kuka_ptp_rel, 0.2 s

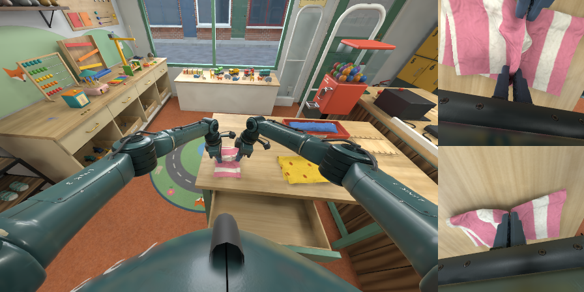R joints 68 13 -82 49 84 -70 -55, 584 -73 833, 1 25 -97, -100 4 0, 2. L joints 70 0 -90 34 89 -67 -60, 586 16 816, 0 -21 -98, -100 4 -1, 9. Torso joints 435. Base. Head 2 44. Camera 111 3 1367, 72 3 -69, 4 -100 0

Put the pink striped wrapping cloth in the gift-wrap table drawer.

R: GRIP(1.4)
L: GRIP(8.4)
